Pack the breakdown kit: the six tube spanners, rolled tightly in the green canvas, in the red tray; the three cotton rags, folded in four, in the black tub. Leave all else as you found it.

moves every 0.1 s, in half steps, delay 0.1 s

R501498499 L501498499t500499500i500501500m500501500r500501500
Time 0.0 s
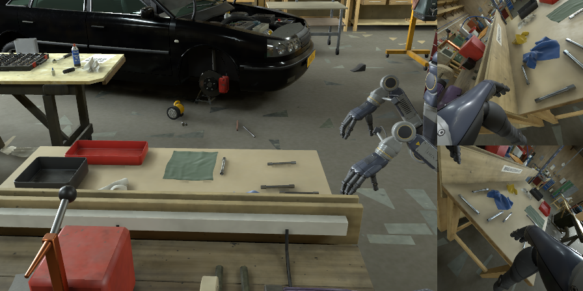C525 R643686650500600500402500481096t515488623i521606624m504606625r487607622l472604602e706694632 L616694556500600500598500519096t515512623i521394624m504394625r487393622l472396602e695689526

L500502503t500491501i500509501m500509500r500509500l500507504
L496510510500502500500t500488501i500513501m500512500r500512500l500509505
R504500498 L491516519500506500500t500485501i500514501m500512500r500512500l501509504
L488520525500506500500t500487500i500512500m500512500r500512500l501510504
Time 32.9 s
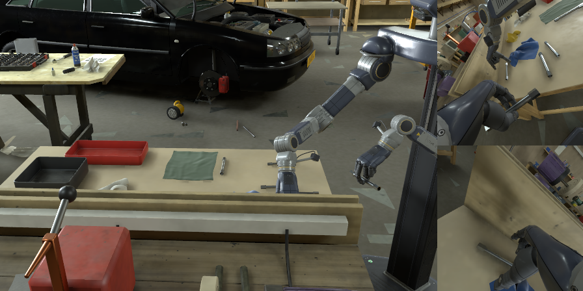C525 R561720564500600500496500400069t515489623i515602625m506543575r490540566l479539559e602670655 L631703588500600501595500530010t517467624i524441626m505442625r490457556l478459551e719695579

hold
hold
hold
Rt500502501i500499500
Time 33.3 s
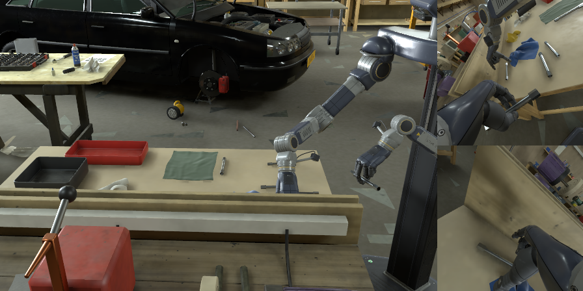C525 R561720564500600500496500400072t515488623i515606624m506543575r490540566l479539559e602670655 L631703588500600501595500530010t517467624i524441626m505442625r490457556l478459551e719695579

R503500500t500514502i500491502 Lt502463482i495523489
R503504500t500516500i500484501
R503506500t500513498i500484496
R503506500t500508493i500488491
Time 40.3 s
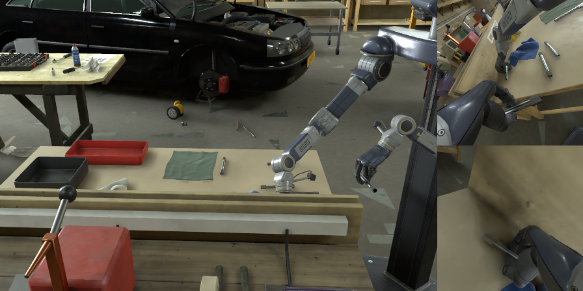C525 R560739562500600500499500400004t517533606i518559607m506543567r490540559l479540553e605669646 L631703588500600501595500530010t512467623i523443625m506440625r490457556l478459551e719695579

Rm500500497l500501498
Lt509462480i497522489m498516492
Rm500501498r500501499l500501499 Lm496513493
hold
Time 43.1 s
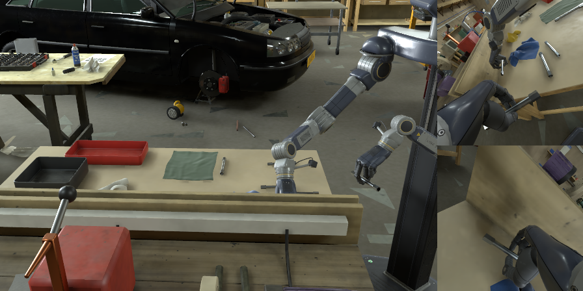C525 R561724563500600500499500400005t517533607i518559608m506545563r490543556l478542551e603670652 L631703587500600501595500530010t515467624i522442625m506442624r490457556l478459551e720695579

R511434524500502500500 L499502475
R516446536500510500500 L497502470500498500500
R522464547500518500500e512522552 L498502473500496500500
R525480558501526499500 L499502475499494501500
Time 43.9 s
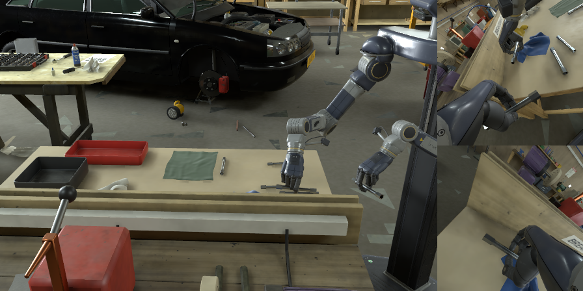C525 R570711586500600499469499405004t517533607i518558608m506545563r490543556l478542551e616683673 L629704576500600501594500535010t515467624i522442625m506442624r490457556l478459551e720694580

R531500570503530500500t500506497i501493497 L498502476499494501500
R533500571503532500500 L498502476497494500500
R533500571501532499500 L499502475499494499500
R533500571500530500500 L499502475500494500500
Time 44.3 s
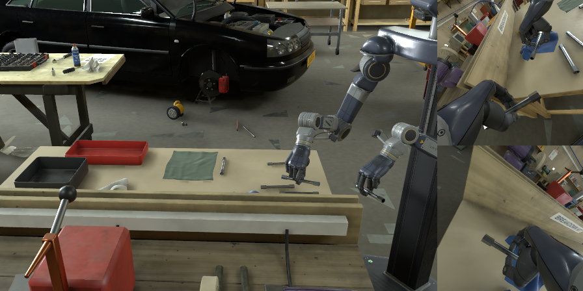C525 R576711601500600499447499415004t517533607i518558608m506545563r490543556l478542551e635691678 L628705570500600500592500540010t515467624i522442625m506442624r490457556l478459551e719695580

R533502571501530501500 L498502476499494501500
R531502567503530500500 L499502477499494501500
R528502561503526500500 L501502479500494500500
R522502547503520500500 L499500483500496500500
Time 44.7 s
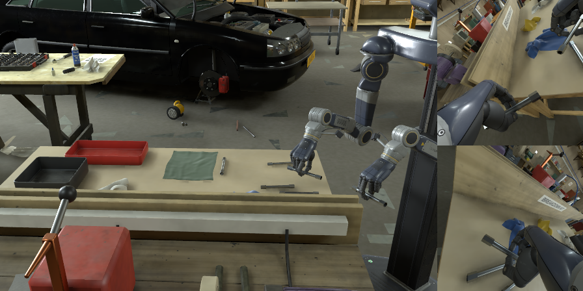C525 R583711615499600499429499429003t517533607i518558608m506545563r490543556l478542551e657695673 L628706565500600500590500544010t515467624i522442625m506442624r490457556l478459551e718695581

R515502531503512500500 L498500490500498500500
R508502515501506499500
L501498499
hold
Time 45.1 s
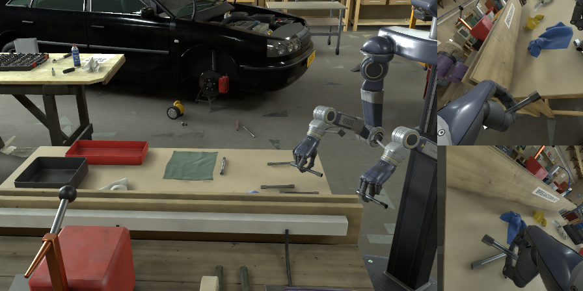C525 R584711620500600499425500434003t517533607i518558608m506545563r490543556l478542551e663695671 L627706564500600500590500544010t515467624i522442625m506442624r490457556l478459551e718695581

hold
R503498500
hold
B498498501
B493494505
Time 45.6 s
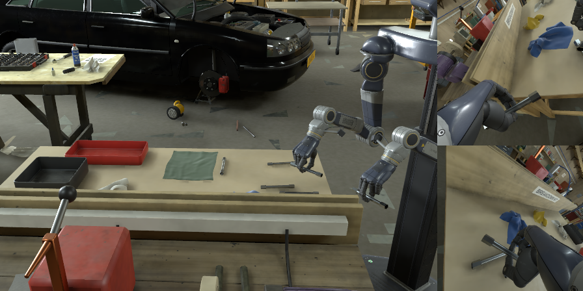C525 R584711619500600500425500434003t517533607i518558608m506545563r490543556l478542551e663695671 L627706564500600500590500545010t515467624i522442625m506442624r490457556l478459551e718695581

B486487511
B478480516
B471473521
B465467526
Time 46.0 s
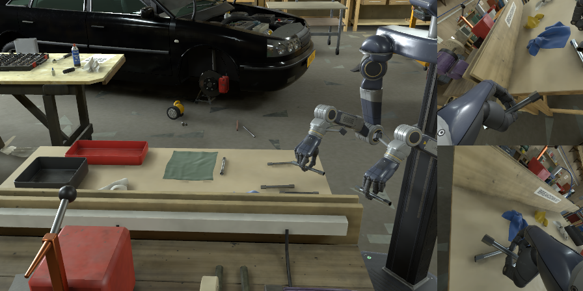C525 R589711625500600500428500430003t517533607i518558608m506545563r490543556l478542551e665695681 L634706572500600500587500549010t515467624i522442625m506442624r490457556l478459551e724695594

B460462530
B456459533
Lt506462480i497522490 B454456535
B452455536
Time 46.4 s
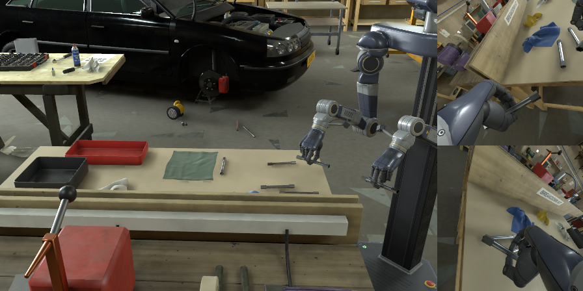C525 R596711640500600500435500424003t517533607i518558608m506545563r490543556l478542551e667695702 L647706591500600500582500557010t515467624i523442625m506442624r490457556l478459551e734695621

B451454536
B452454536
B454456535
Rt501506497 B457459533
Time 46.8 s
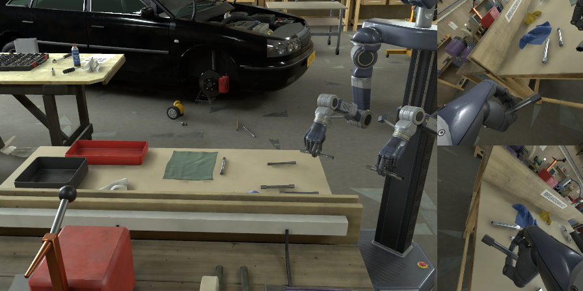C525 R603711657500600500444500417003t517533607i518558608m506545563r490543556l478542551e666695726 L659706614500600500575500566010t514467624i524443625m506442624r490457556l478459551e742695653

B461463530
B466468526
B471474521
B478480516
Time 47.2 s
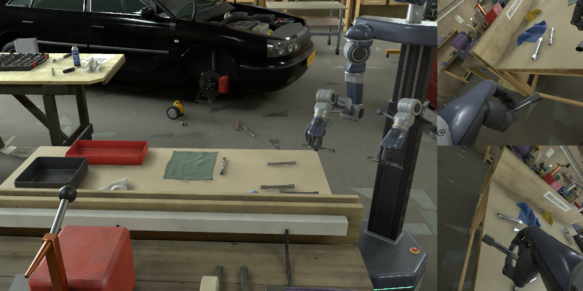C525 R607711670500600499451500413003t517533607i518558608m506545563r490543556l478542551e664695744 L666706631500600500570500572010t514467624i524443625m506442624r490457556l478459551e746695677

B485486511
B493493505
B497496503
B495492506
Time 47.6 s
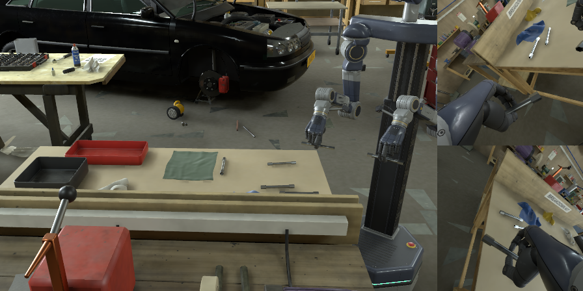C525 R608711673500600500453500412003t517533607i518558608m506545563r490543556l478542551e663695748 L668706636500600500568500573010t514467624i524443625m506442624r490457556l478459551e746695683

B490483513
R500498508500500500500 B485474519
R498496514 B480467524
B476460529
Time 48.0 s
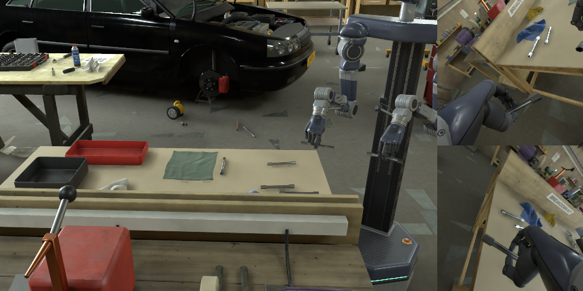C525 R607711678500600500458500409003t517533607i518558608m506545563r490543556l478542551e658695757 L668706644500600500564500577010t514467624i524443625m506442624r490457556l478459551e744695696

B474454533
B471449537
B469445540
B468442542
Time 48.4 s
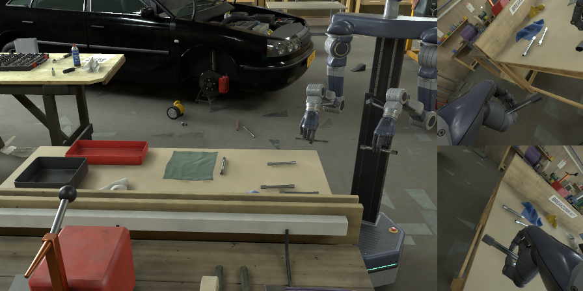C525 R603711690500600500468500405003t517533607i518558608m506545563r490543556l478542551e644695774 L668706663500600500555500583010t514467624i524443625m506442624r490457556l478459551e737695723

B467441543
B467441543
B467442542
L500500500 B468444541
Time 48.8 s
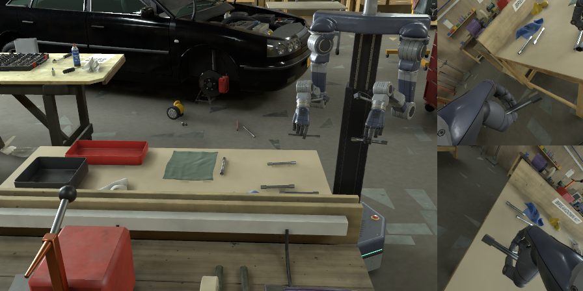C525 R596711703500600500481500402003t517533607i518558608m506545563r490543556l478542551e627695792 L664706685500600500544500590010t514467624i524443625m506442624r490457556l478459551e726695754

B470447539
B473452535
B476457531
B479464526
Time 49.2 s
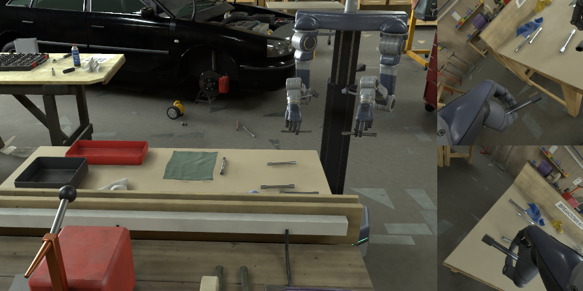C525 R589711714500600500492500400003t517533607i518558608m506545563r490543556l478542551e610695805 L659706703500600500534500594010t514467624i524443625m506442624r490457556l478459551e713695778

B483471521
Lt507462480 B487479516
B492487510
B497495504
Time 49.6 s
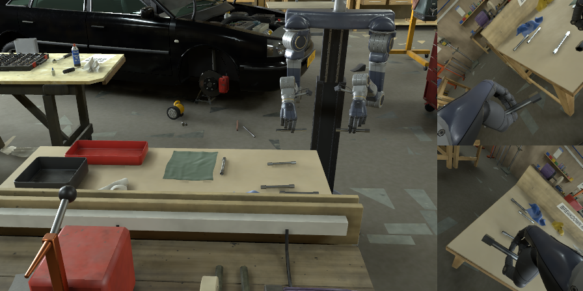C525 R586711718500600500497500400003t517533607i518558608m506545563r490543556l478542551e602695810 L656706711500600500529500596010t515467624i524443625m506442624r490457556l478459551e706695788

hold
hold
hold
hold
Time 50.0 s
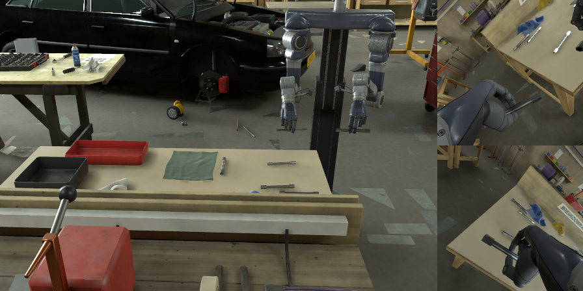C525 R587711717500600500497500400003t517533607i518558608m506545563r490543556l478542551e602695810 L657706710500600500529500596010t515467624i524443625m506442624r490457556l478459551e706695788

hold
B501497501
B502490503
B504479506
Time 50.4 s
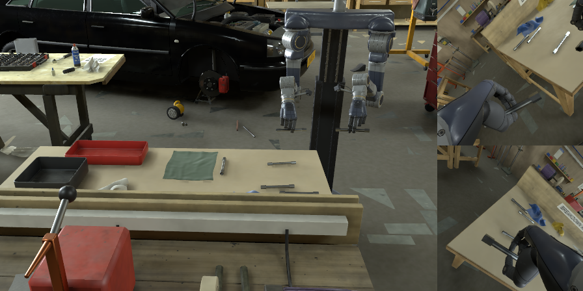C525 R585711717500600500497500400003t517533607i518558608m506545563r490543556l478542551e600695810 L656706711500600500529500596010t515467624i524443625m506442624r490457556l478459551e704695789

B507468509
B510458511
B512450513
B513444515
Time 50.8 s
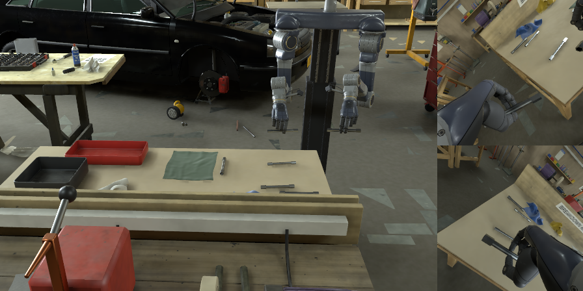C525 R570711715500600500500500400003t517533607i518558608m506545563r490543556l478542551e583695808 L640706710500600500526500597010t515467624i524443625m506442624r490457556l478459551e687695789

B514440517
B514438517
B514438517
B514440517
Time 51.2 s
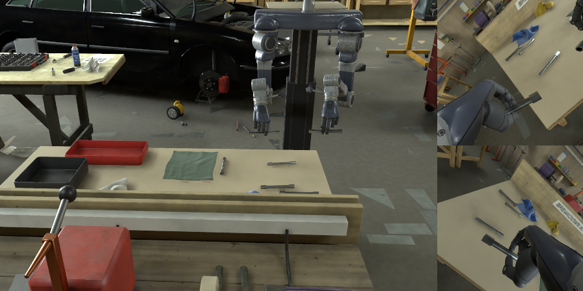C525 R548711710500600500506500400003t517533607i518558608m506545563r490543556l478542551e556695803 L618706709500600500520500598010t515467624i524443625m506442624r490457556l478459551e661695791

B514443516
B512449514
B510456512
B508465510
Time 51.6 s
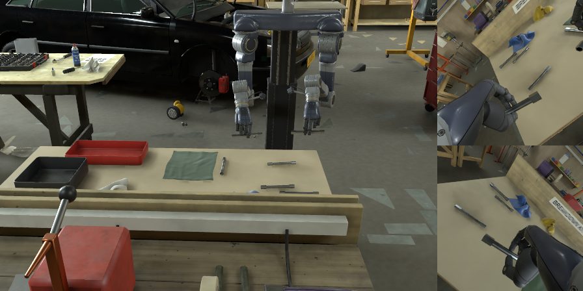C525 R528712704500600500510500401003t517533607i518558608m506545563r490543556l478542551e533695798 L599706706501600500516500599010t515467624i524443625m506442624r490457556l478459551e638695790

B506476507
B503487503
B501494501
B502491500
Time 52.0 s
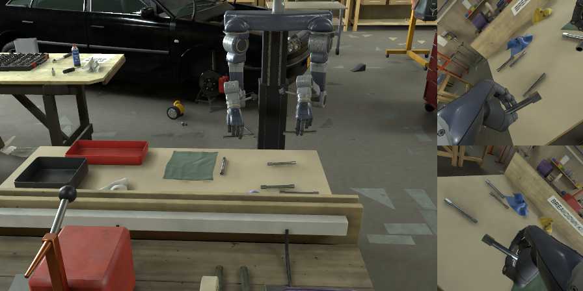C525 R523711702500600500511500401003t517533607i518558608m506545563r490543556l478542551e526695796 L593706706500600500515500599010t515467624i524443625m506442624r490457556l478459551e631695790

B505482500
B508470500
B510460499
B512451499
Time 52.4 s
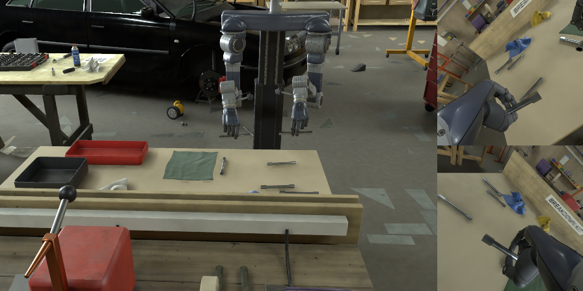C525 R512711700500600500511500401003t517533607i518558608m506545563r490543556l478542551e514695794 L582706703500600500515500599010t515467624i524443625m506442624r490457556l478459551e619695787

B514445499
B515441499
Lt508461480i495523489 B516439499
B516437500
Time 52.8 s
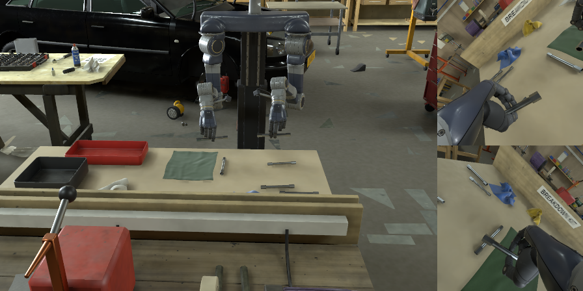C525 R485711695500600500511500401003t517533607i518558608m506545563r490543556l478542551e488695789 L555706698500600500515500599010t515467624i524443625m506442624r490457556l478459551e593695782

B516438500
B516440499
B514445499
B512451499
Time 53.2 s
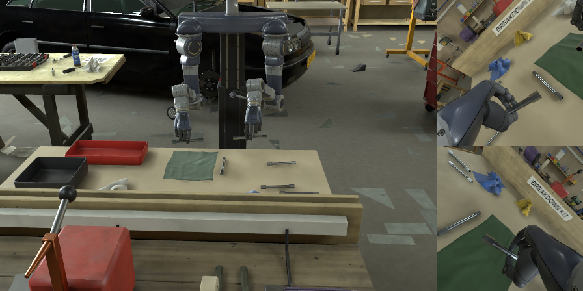C525 R458711690500600500511500401003t517533607i518558608m506545563r490543556l478542551e461695784 L528706693500600500515500599010t516467624i524443625m506442624r490457556l478459551e567695777

B510459500
B509468500
B506479500
B503490500
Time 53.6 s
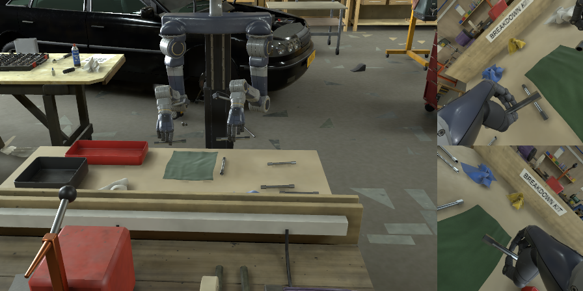C525 R443711687500600500511500401003t517533607i518558608m506545563r490543556l478542551e446695781 L513706690501600500515500599010t516467624i524443625m506442624r490457556l478459551e552695774

hold
hold
hold
hold
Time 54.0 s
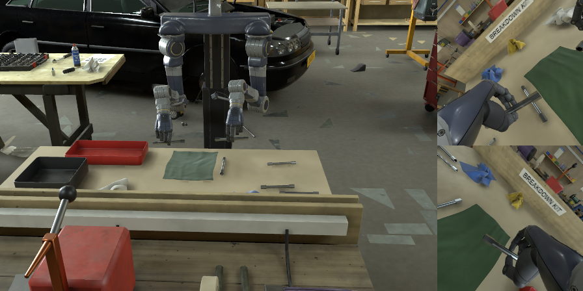C525 R443711687500600500511500401003t517533607i518558608m506545563r490543556l478542551e446695781 L514706690500600500515500599010t516467624i524443625m506442624r490457556l478459551e552695774

hold
hold
hold
hold
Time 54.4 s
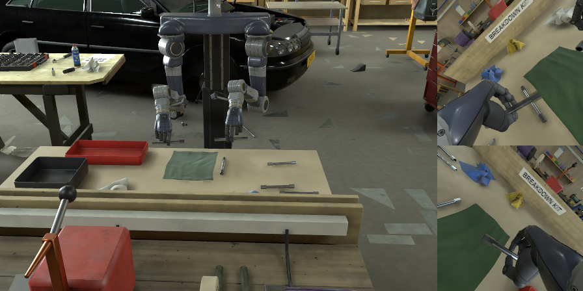C525 R443711687500600500511500401003t517533607i518558608m506545563r490543556l478542551e446695781 L513706690500600500515500599010t516467624i524443625m506442624r490457556l478459551e551695774

R487498499 L487500499
R472498495 L467504494
R457498490 L450506489500498500500
R449496488 L441508487
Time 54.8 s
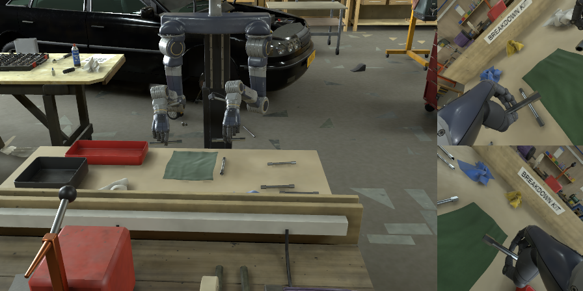C525 R437711686500600500511500401003t517533607i518558608m506545563r490543556l478542551e443695779 L507707689500600500515500599010t516467624i524443625m506442624r490457556l478459551e550695770

R446496488 L440510488500498500500
R447496489 L440508488500498500500
R446496488 L440508488499498501500
R447496487 L441508487499496501500
